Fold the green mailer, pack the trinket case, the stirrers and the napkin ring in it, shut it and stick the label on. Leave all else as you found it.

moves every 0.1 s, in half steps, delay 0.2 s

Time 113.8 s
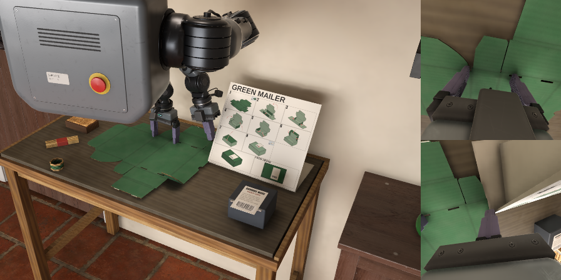C532 R510708596525596485582471450000e526596559 L464727626501600500585499447094e412634566

R484524493 L498496488
R482532489 L494492485
R483542482 L489490481
R484544479 L482496473
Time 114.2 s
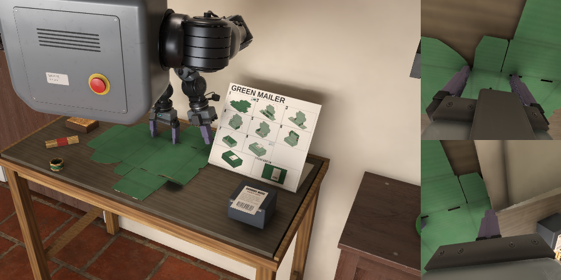C532 R507712594526595484581469450000e522599559 L464726624500600499585500447094e411635566

R487542477 L480502470
R492536482 L481506471
R494528485 L485510474
R499516489 L488514484
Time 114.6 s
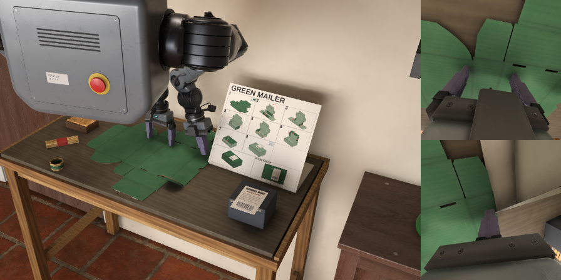C532 R504721590526595484581469450000e519605558 L460725618500600500585500447094e405642561

R504508495 L492518491
R507504496 L493520492
R506502494 L491522492
R505502493 L490526490
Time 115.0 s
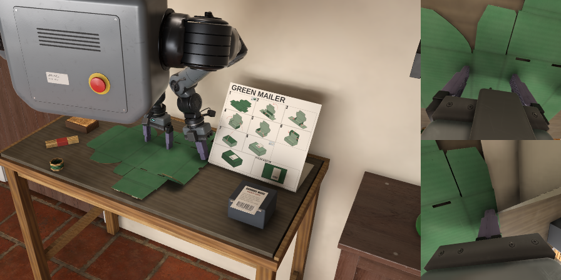C532 R504724588526595484581469450000e518608557 L458727615501600500585499447094e402645558

R505502493 L487528489
R505502493 L484530488
R508504491 L481532488
R511504487 L478532490
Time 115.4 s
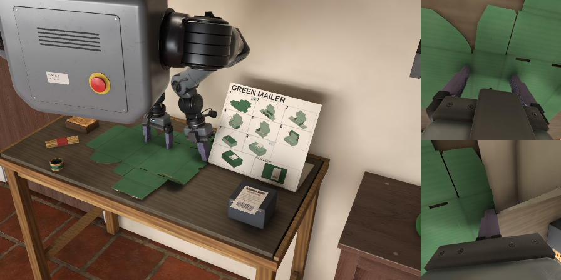C532 R505724587526595484581470450000e520607557 L459727615501600500585499447094e401645557

R514506485e514508497 L475534489
R516506484e515510494 L472536488
R519508480 L470538487
R520508479 L468538488
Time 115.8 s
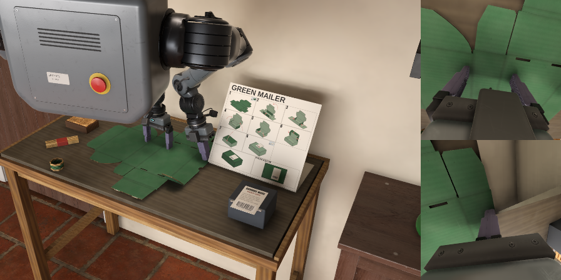C532 R505724587525596485582471450000e522607556 L459727616502600500585499447094e401646557

R524510477 L467540487
R526510476 L464542486
R526510473 L462542485
R528512472 L462544485
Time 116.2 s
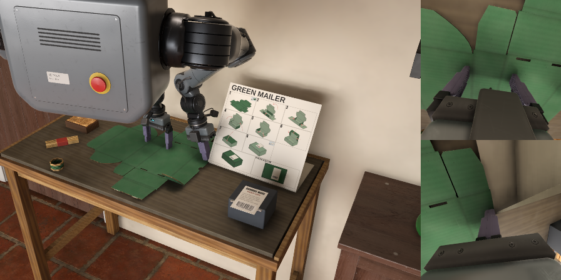C532 R506724587524596486582472450000e524607556 L458727616502600501585499447092e401646557

hold
hold
hold
hold
hold
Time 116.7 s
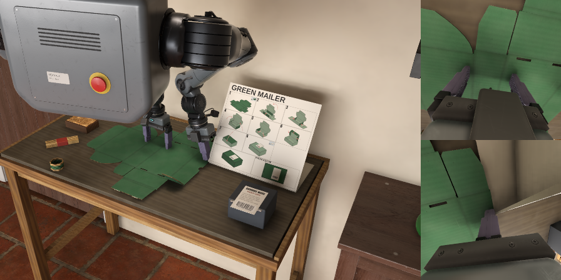C532 R506724587523596486582473450000e525607555 L458727616502600501584499446092e400646556

hold
hold
hold
hold
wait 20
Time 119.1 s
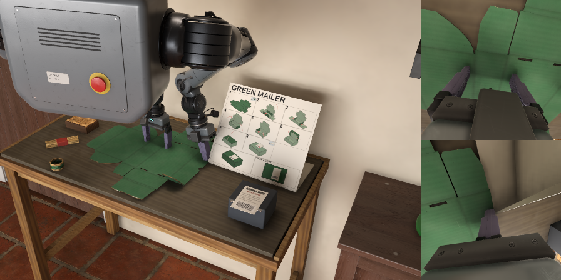C532 R506724587523596486582473450000e526607555 L458727616502600501584499446092e400646556

hold
hold
hold
hold
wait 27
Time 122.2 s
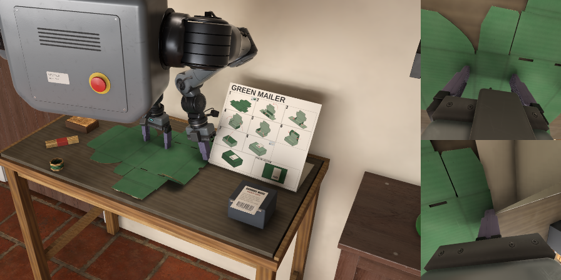C532 R506724587523596486582473450000e526607555 L457727616502600501584499446093e400646557

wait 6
R528514472
R530514471
R532514470
R533514469
R535514469
R537514468
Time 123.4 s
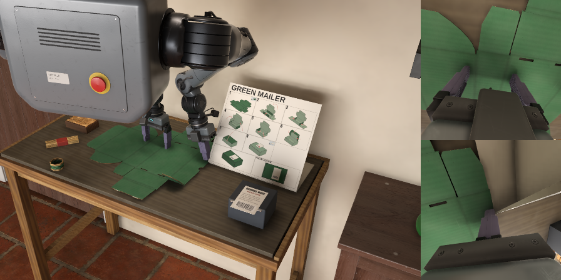C532 R506723587523596486582473450000e526607555 L457727616502600501584499446093e400646557

R537514465
R539514464
hold
R541514463
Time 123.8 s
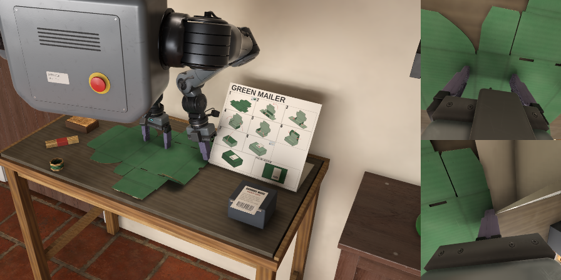C532 R506723587522597487583474450000e527607555 L457727616502600501584499446093e400646557

hold
hold
hold
hold
hold
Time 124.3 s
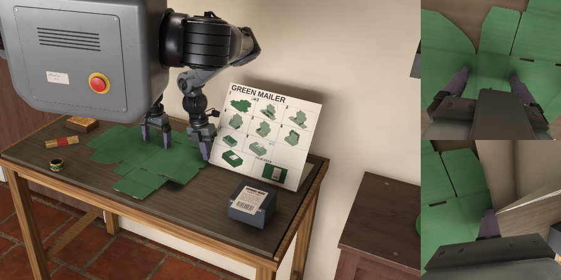C532 R506723587522597487583475450000e528607555 L457727617502600501584499446093e400646557

hold
hold
hold
hold
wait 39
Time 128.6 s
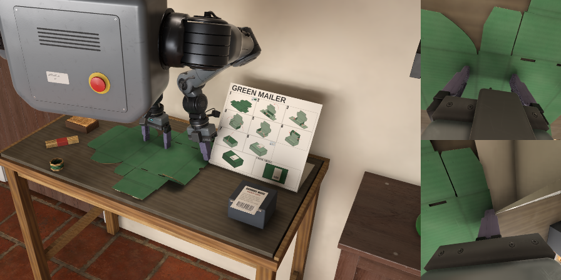C532 R507723586522597487583474450000e528607555 L457727617502600501584499446093e400646557

hold
hold
hold
hold
hold
L472542479
hold
hold
hold
hold
hold
hold
R538514467
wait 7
L472542479
hold
hold
hold
hold
hold
hold
R538514467
hold
hold
L469542478
hold
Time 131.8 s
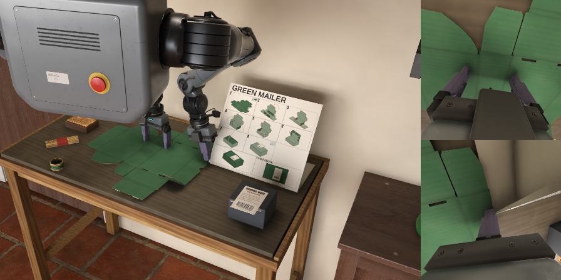C532 R507723586522597487583475450000e528606555 L457727617502600501584499446093e400646557

hold
hold
hold
hold
hold
hold
hold
hold
hold
hold
hold
hold
R538514467
hold
hold
hold
L470544480
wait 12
R538514467
hold
hold
hold
hold
hold
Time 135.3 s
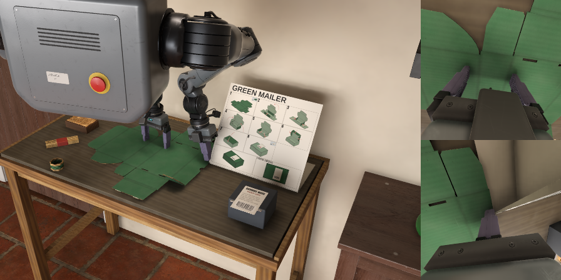C532 R507723586522597487583475450000e529606555 L456727617501600501584499446093e400646557

L470544480
hold
hold
hold
hold
hold
hold
hold
hold
R539514468
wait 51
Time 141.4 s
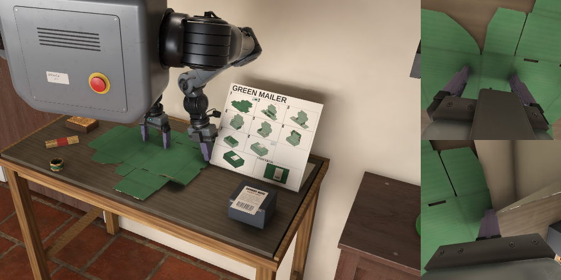C532 R507723586522597487583474450000e529606555 L456727617501600501584499446093e400646557

hold
R539510468
R539508468 L470544480
R539506468
R539502468
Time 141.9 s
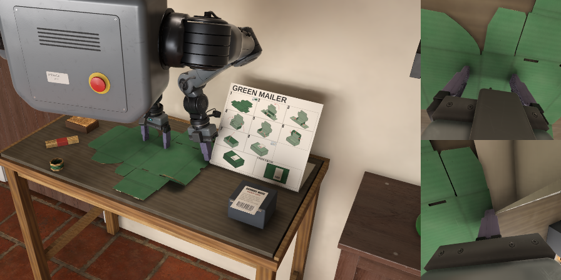C532 R507723586522597487583475450000e529606555 L456727617501600501584499446093e400646557

R539500468493502488500
R539498468
R540498470 L469544481
R540498470
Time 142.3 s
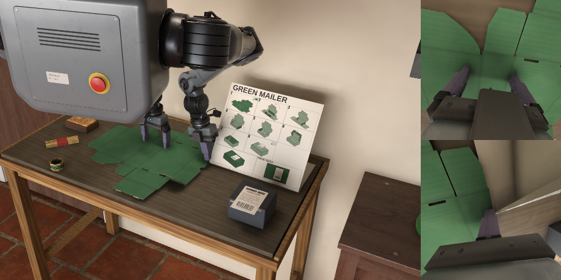C532 R507723585522597487583475450000e530606554 L456727617502600501584499446092e400646557

R540498470
R542498469 L469544481
hold
R542500469
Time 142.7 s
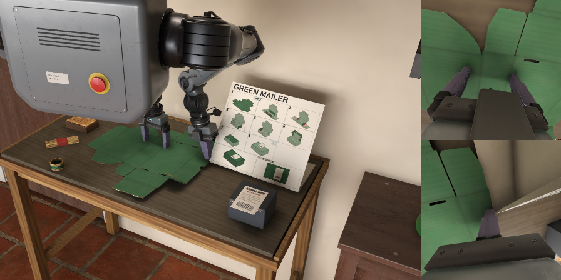C532 R507722585521597488583475450000e531605555 L456727617502600501584499446092e399646557

hold
hold
hold
hold
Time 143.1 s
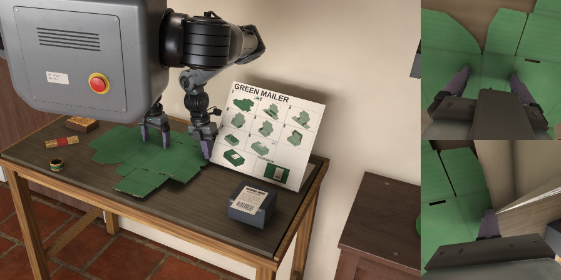C532 R507721585521597488583475450000e531605554 L456727617502600501584499446092e399646557

L467544482
hold
hold
hold
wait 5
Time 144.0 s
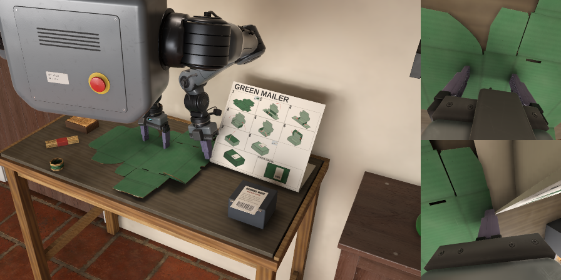C532 R508721585521597487583475450000e531605554 L456727617502600501584499446092e399646557

hold
hold
hold
hold
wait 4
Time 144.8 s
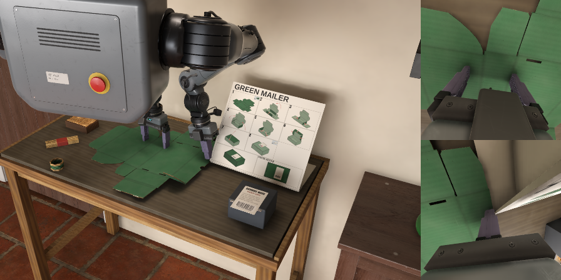C532 R508721585521597487583475450000e531605554 L456727617502600501584499446091e399646557

R541502474
hold
hold
R541502474
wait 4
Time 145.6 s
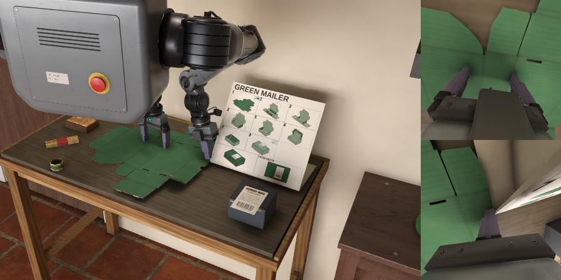C532 R508721585521597487583475450000e531605554 L456727617502600501584499446092e399646557

L468544484
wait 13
R539502475 L466544485
hold
hold
hold
hold
hold
R539502475
hold
hold
hold
hold
hold
hold
hold
L466544485
hold
hold
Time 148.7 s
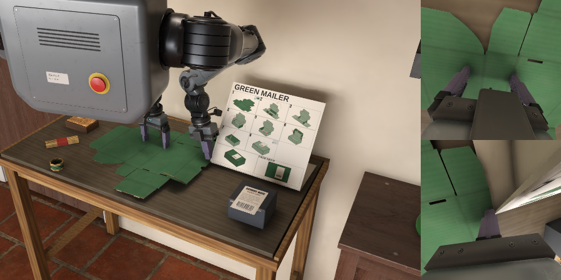C532 R508721584522597487583475450000e531605554 L456727617502600501584499446091e399646557

hold
hold
hold
hold
R540502477
hold
hold
hold
hold
L464544486
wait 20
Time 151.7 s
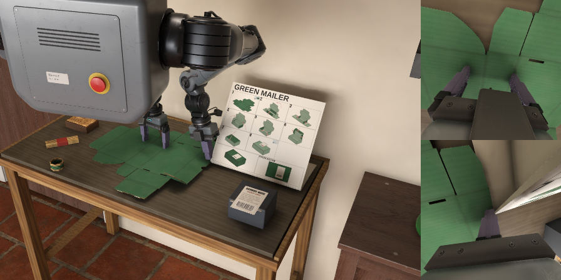C532 R508721584521597487583475450000e531605554 L455727617501600501584499446091e399646557

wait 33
R538502478
hold
hold
hold
hold
hold
hold
hold
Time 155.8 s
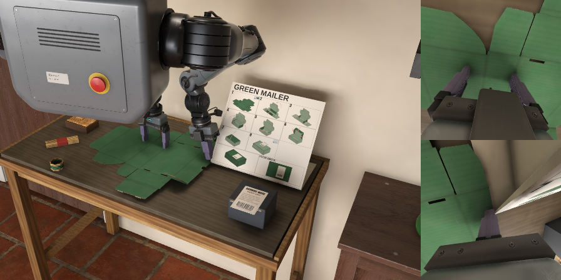C532 R508721584522597486583474450000e531605554 L455727617501600501585499447091e399646557

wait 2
R536504479 L469542486
R536506479
R533510481 L470542485
R531512482 L472540484
R528514484 L475538484
R523514487 L478536485
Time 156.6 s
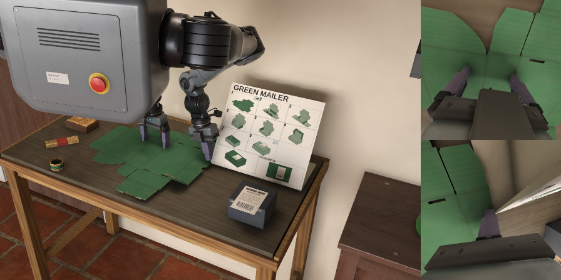C532 R508722584522597486582474450000e531605554 L455727617501600501585500447091e399646557

R518514492 L480530486
R513512495 L484524488
R506512499 L488518491
R501508502 L492510493
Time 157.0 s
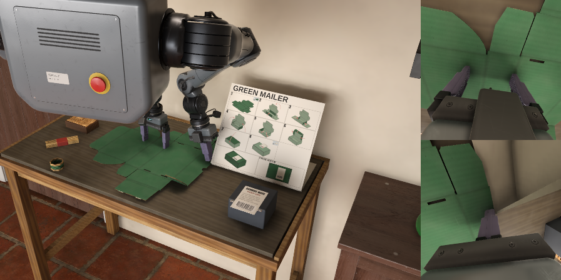C532 R508723584524596485582471450000e528607555 L455727617501600501585500447091e399646557

R492500502 L494502494
R483488503 L500492496
R479476500 L502482496
R480468498 L503476498
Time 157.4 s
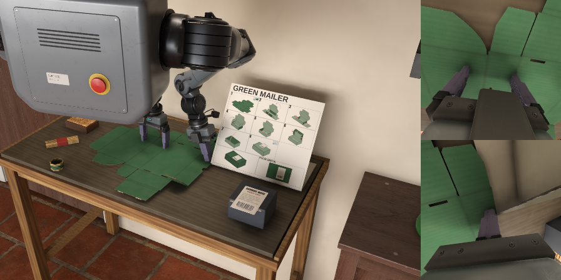C532 R507723585526595484581469450000e524608556 L455726616500600500585500447094e400646557

R486474496 L502480499
R491484496 L500488500
L499496498e499498505
hold
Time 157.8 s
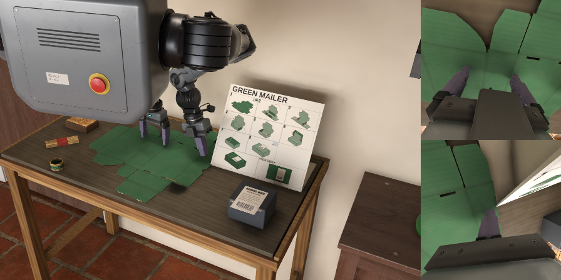C532 R503717584527595484581469450000e524604557 L455722616500600500585500447094e400646556

hold
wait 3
R498502501
hold
R498502501
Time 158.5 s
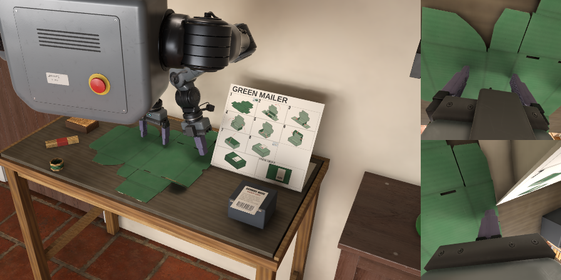C532 R503717584527595484581469450000e525604557 L455722616500600499585500447094e400646557

hold
hold
R499486494501500502500 L506498494500500500460
R497468486502500503500 L514496488500500500460
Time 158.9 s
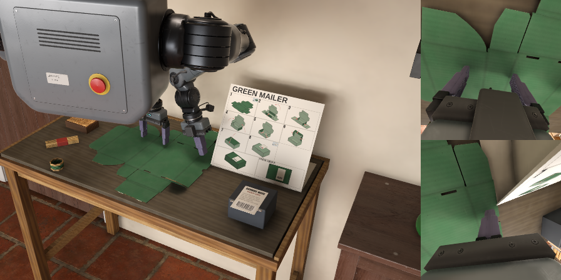C532 R503717585527595484581469450000e524604557 L455722616500600499585500447094e400646557

R497442474504500507500 L525492479500502500460
R497422463505502509500e571444487 L532490470
R507416457506502510500e579442478 L539490464500500500460
R521424456507502512500e582434470 L543492462499500498460
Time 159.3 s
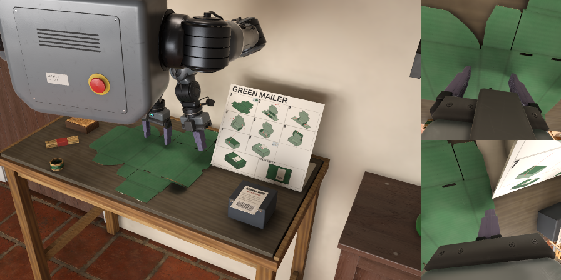C532 R502707580523596486582474449000e532599556 L459720613500600500585500447080e402647555

R549438456507502512500e588430457 L547494457497500495460
R573452454506500510500e598442437 L550498455496500493460
R585460451505500513500e605462414 L552500454496500493470
R591462453505500513500e609480392 L551500452496500493500
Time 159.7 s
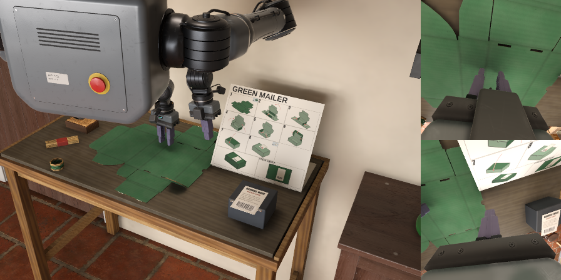C532 R509692571514599492583484447000e550584549 L469718604502600498585497447023e406648551

R593464456507500512500 L551500452496500493500
R593466456507500512500 L549500453496500493500
R596470462506500510500 L547500457495500491500
R598478465505498509500 L544502464495500491500
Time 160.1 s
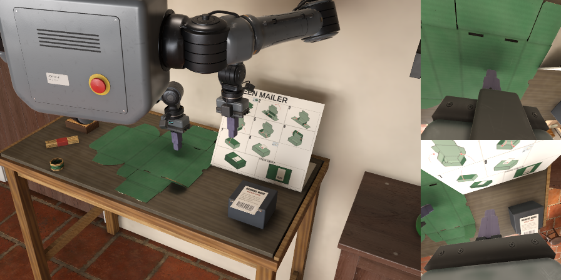C532 R529683561505600497584494447000e573578527 L480718594508600496584491447000e411650546

R600490473505498509500 L537502472496500493500
R605500482505498509500e524500401 L529504479499500494500e506494503
R607506485505496509500e515502418 L529504481499500494500e501492511
R608506487504496507500e509506431 L526502485498500492500e503496505
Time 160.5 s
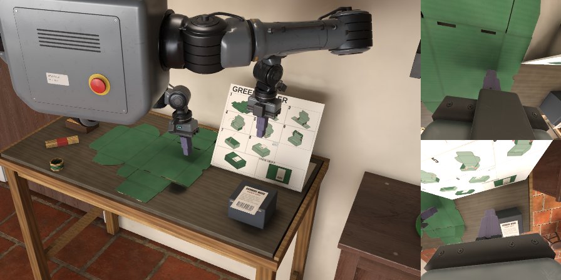C532 R551679554497600501585503447000e585577499 L489719586513599492584485447000e414650542

R608506484504496507500e505508444 L528502484498500492500e503500498
R607504485506496506500e502506455 L527504482499500494500e504498502
R607504485506496506500e501504469 L529504481498500492500e502494508
R604506489505496509500 L528504484498498492500e503496505
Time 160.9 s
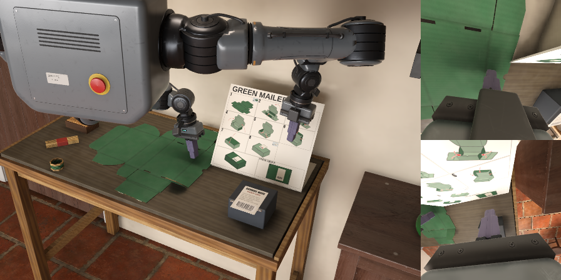C532 R575681551491599505586510450000e588578484 L495719582519598492583480447000e415649543

R592510500505496509500 L524504486499498494500e504496502
R575512515504498507500 L523506484500500496500e505496504
R552514539506498506500 L519508489e506494506
R532518553507498508500 L516508491e507492505
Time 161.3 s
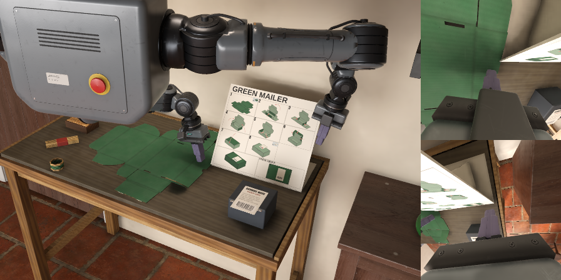C532 R596682550484598508587518453000e588579481 L501720579524597491582475448000e416648544

R516514544504500507500 L511506491e506494503
R507510528 L507504496
R503506514
L500502500
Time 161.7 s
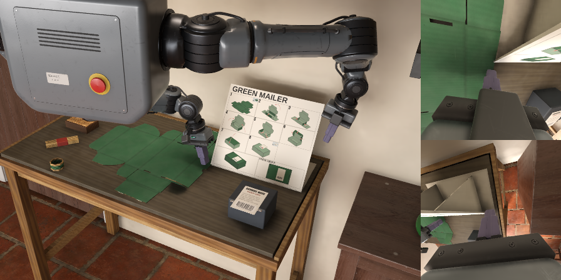C532 R603685559479597511586524455000e587579493 L504722577524597491582475448000e418647546

hold
hold
hold
hold
R500498500
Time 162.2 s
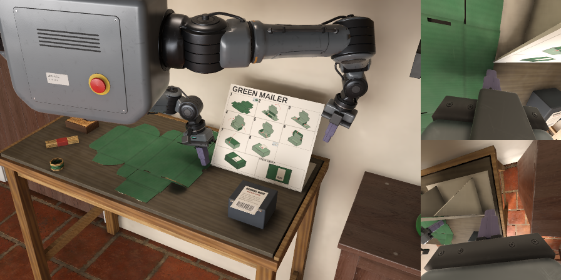C532 R603686560479597511586524454000e586580495 L504722577524597491582475448000e418647546

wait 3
L502500499
R499502503 L506502499
R497504506500498500500 L511506499
R494504510 L511508499e508490509
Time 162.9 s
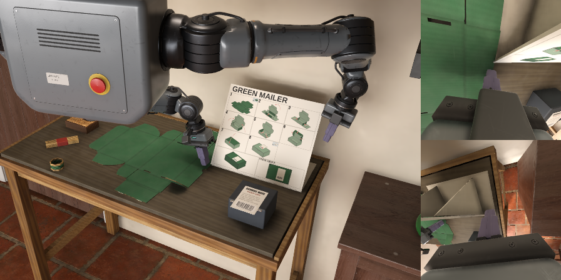C532 R603685560479597511586524454000e586580495 L505722577524597491582475448000e418647546

R493502511 L510510497e509488511
R492500509 L506510499e506490510
R491500505 L503512498e503494505
R490498503 L499512498
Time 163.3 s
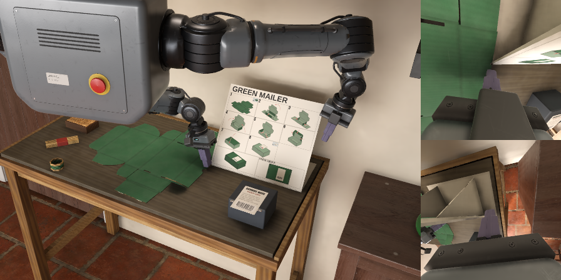C532 R602686562479597511586524455000e586580497 L507724576524597491582475448000e420645547

R493498504 L499512498
R495498503 L496514498
L495518496
R496498500 L493522495
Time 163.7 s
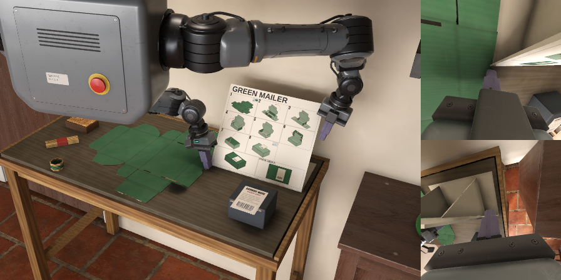C532 R600686563479597511586524455000e586580497 L507726576524597491582475448000e421644548

R494498501 L492526493500500500500
R494498501 L489528493
R494500501
R492498502 L489528493
